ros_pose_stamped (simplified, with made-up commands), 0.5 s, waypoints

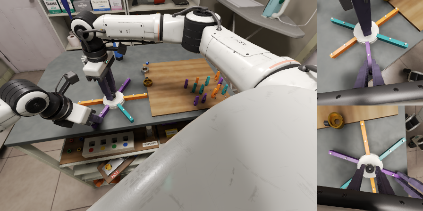R 559 -182 48, 0 0 -100, -64 77 0, 35. L 504 -81 20, 21 -38 -90, -88 -48 0, 11. Base. Head -42 50. Camera 127 -51 462, 47 -43 -77, -67 -74 0
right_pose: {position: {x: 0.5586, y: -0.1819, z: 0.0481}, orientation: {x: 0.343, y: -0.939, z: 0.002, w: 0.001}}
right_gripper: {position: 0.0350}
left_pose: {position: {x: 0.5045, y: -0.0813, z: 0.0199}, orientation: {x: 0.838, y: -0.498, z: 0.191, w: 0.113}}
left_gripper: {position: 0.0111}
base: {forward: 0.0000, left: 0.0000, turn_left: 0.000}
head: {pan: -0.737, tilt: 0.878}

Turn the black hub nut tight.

right_pose: {position: {x: 0.5591, y: -0.1825, z: 0.0482}, orientation: {x: 0.780, y: -0.625, z: -0.001, w: 0.002}}
left_pose: {position: {x: 0.5045, y: -0.0814, z: 0.0190}, orientation: {x: 0.838, y: -0.498, z: 0.191, w: 0.113}}
left_gripper: {position: 0.0004}
base: {forward: 0.0000, left: 0.0001, turn_left: 0.000}
head: {pan: -0.735, tilt: 0.878}
